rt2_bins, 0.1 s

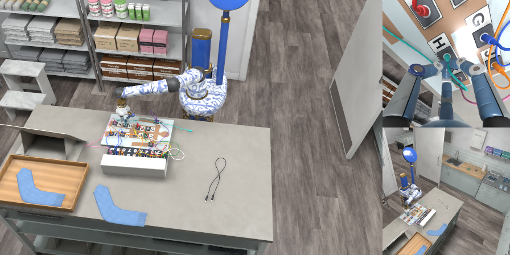R 391 -445 62, 2 -1 -100, 50 -87 2, 0, tips 0 -5 145, 10 7 147, -3 3 144. Base. Camera 1849 149 1796, -64 -7 -76, -12 99 1

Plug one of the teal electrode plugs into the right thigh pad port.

0 128 128 127 128 128 128 176 128 128 128 128 128 128 128 128 128 128 128 128
